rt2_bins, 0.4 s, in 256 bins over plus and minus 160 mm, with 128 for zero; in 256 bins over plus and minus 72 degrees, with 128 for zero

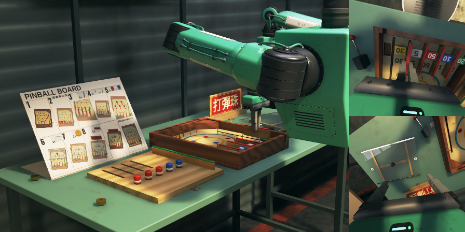R 557 -506 248, 0 0 -100, 29 96 0, 110. L 411 -175 66, 0 0 -100, 2 100 0, 7. Base. Camera -506 1270 519, 66 -72 -23, -74 -67 -2

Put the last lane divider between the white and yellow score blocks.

0 128 128 128 128 128 128 0 127 129 109 128 128 128 255 128 128 128
